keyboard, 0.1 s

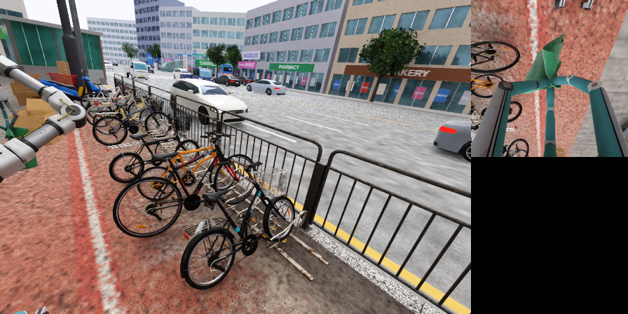R -1108 354 962, -14 98 17, -97 -10 -20, 3, tips 0 -3 199, 8 6 199, -8 7 200. Base. Camera 1707, 4 39 92, 100 -9 0

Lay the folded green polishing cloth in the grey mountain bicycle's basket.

> z9 B 33 0 0.0
